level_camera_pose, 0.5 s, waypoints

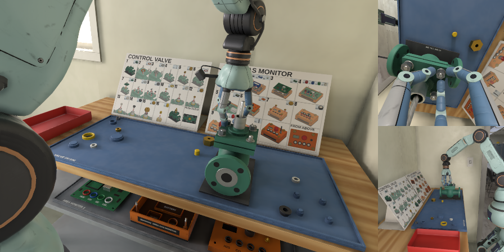R 124 216 542, 0 100 0, 58 1 81, 24, tips 0 -21 147, 17 10 147, -17 10 146. Base. Camera 1238, 3 41 91, 100 -6 0
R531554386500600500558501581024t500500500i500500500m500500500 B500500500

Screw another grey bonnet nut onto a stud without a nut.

R531554386499600500521500598000t500512496i487492494m513493495 B499500500
